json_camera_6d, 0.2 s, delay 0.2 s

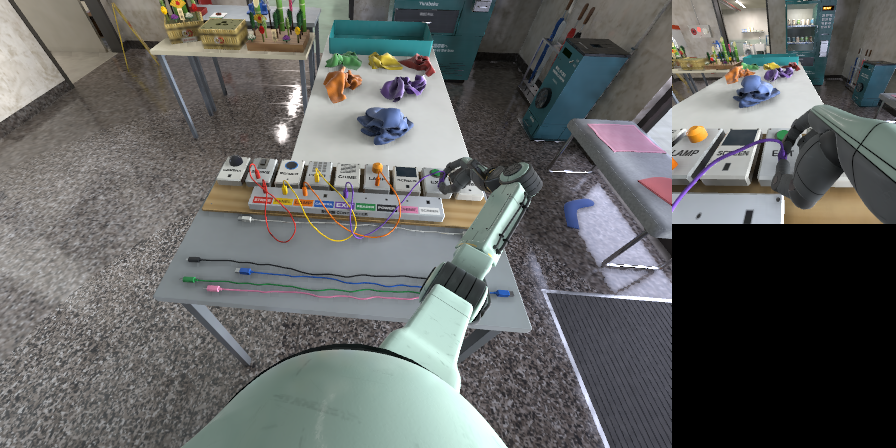R 334 -126 903, -55 33 77, 35 -74 57, 1, tips 23 41 128, 27 68 131, 8 54 75, -14 52 67. Base. Camera 678, 0 -63 -77
{"arm": {"position": [0.334, -0.126, 0.903], "rotation": [-0.759, -0.582, -0.291, 0.351, -0.743, 0.569], "gripper": 0.001, "thumb": [0.023, 0.041, 0.128], "index": [0.027, 0.068, 0.131], "middle": [0.008, 0.054, 0.075], "ring": [-0.014, 0.052, 0.067]}, "base": [0.000, 0.000, 0.000]}

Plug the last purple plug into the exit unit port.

{"arm": {"position": [0.333, -0.127, 0.904], "rotation": [-0.760, -0.581, -0.292, 0.351, -0.744, 0.568], "gripper": 0.000, "thumb": [0.025, 0.058, 0.120], "index": [0.028, 0.052, 0.121], "middle": [0.008, 0.054, 0.076], "ring": [-0.014, 0.051, 0.067]}, "base": [0.000, 0.000, 0.000]}
